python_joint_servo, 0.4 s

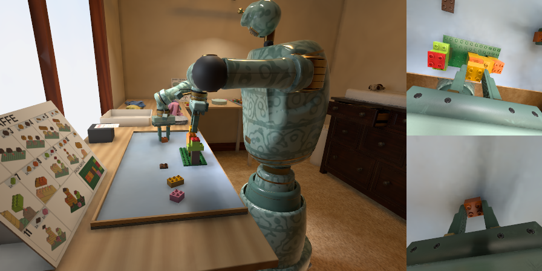R joints 83 44 -88 95 104 -95 -27, 524 -232 26, 0 0 -100, 95 30 0, 30. L joints 102 15 -94 116 110 -99 -46, 401 -13 143, 11 -10 -99, 2 -99 10, 30. Torso joints 237. Base. Camera 526 848 377, -18 -94 -30, -98 18 3
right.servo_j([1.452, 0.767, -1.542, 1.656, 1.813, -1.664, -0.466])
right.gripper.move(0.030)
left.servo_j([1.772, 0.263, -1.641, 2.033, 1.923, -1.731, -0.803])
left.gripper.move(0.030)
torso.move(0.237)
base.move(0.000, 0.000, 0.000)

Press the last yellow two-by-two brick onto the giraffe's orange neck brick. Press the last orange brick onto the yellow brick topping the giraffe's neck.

right.gripper.move(0.000)
left.servo_j([1.766, 0.265, -1.638, 2.029, 1.926, -1.726, -0.809])
left.gripper.move(0.000)
